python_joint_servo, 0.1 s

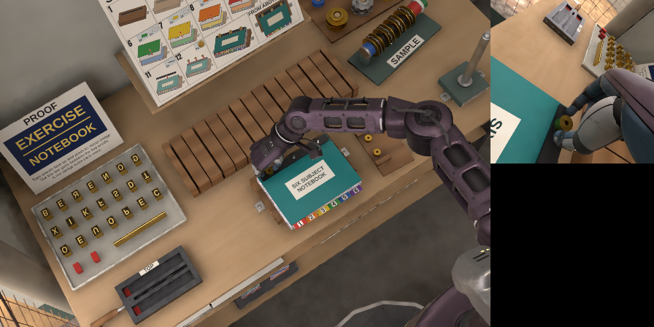R joints 77 24 -94 62 112 -49 -51, 581 -26 86, 0 0 -100, 24 97 0, 12, tips 13 22 105, 13 56 105, 5 36 63, -9 34 55, -18 32 50. Torso joints 688. Base. Camera 140 264 1413, 34 -18 -92, -64 -76 -9
arm.servo_j([1.336, 0.417, -1.633, 1.081, 1.956, -0.856, -0.887])
arm.gripper.move(0.012)
arm.move_thumb(0.013, 0.022, 0.105)
arm.move_index(0.013, 0.056, 0.105)
arm.move_middle(0.005, 0.036, 0.063)
arm.move_ring(-0.009, 0.034, 0.055)
arm.move_little(-0.018, 0.032, 0.050)
torso.move(0.688)
base.move(0.000, 0.000, 0.000)

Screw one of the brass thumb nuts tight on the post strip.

arm.gripper.move(0.004)
arm.move_thumb(0.013, 0.028, 0.105)
arm.move_index(0.013, 0.051, 0.105)
arm.move_middle(0.005, 0.037, 0.062)
